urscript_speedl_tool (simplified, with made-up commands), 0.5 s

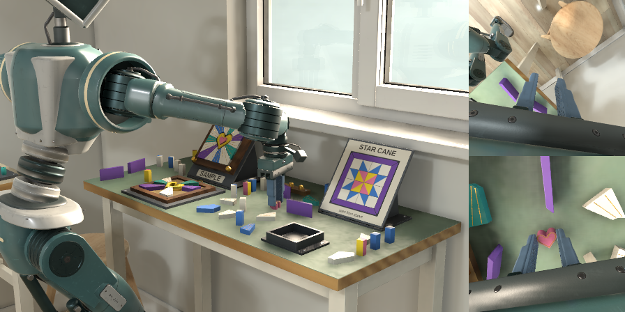R 101 549 1687, 0 100 -1, -53 0 -85, 30. L -494 418 2097, 0 100 -1, 18 1 98, 28. Base. Camera 572, 0 25 97, 100 2 0

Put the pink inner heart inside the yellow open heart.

right: speedl(in_tool([-0.002, 0.001, -0.026, 0.00, 0.00, 0.00]), a=5)
right: rq_move(196)
left: speedl(in_tool([0.000, 0.000, 0.000, 0.00, 0.00, 0.00]), a=5)
left: rq_move(191)
set_base([0.000, 0.000, 0.000])
